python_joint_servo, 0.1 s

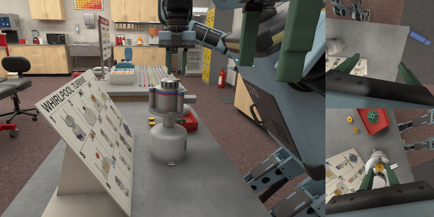R joints 140 14 -80 105 112 -98 9, 388 2 273, -1 1 -100, -100 8 1, 35. L joints 60 121 1 122 131 -100 28, 295 418 348, 0 0 -100, 0 100 0, 110. Torso joints 345. Base. Camera 408 682 375, 3 -95 -32, -100 -4 1
right.servo_j([2.442, 0.244, -1.404, 1.841, 1.951, -1.706, 0.165])
right.gripper.move(0.035)
left.servo_j([1.041, 2.109, 0.021, 2.125, 2.281, -1.750, 0.489])
left.gripper.move(0.110)
torso.move(0.345)
base.move(0.000, 0.000, 0.000)

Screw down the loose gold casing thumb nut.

right.servo_j([2.393, 0.231, -1.353, 1.837, 1.919, -1.759, -0.304])
